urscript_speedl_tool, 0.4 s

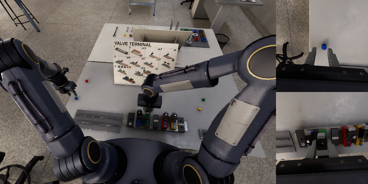R 56 605 280, 0 100 -1, 99 0 -11, 28. L -433 684 425, 0 100 -1, 100 0 -10, 32. Base. Head 6 57. Camera 737, 0 84 55, 100 0 0

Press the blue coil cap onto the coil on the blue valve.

speedl(in_tool([-0.001, 0.001, 0.001, 0.00, 0.00, 0.00]), a=5) # right
rq_move(255) # right
speedl(in_tool([0.001, 0.000, 0.016, 0.01, 0.00, 0.02]), a=5) # left
rq_move(182) # left
set_base([0.000, 0.000, 0.000])
set_head([0.00, 0.00])
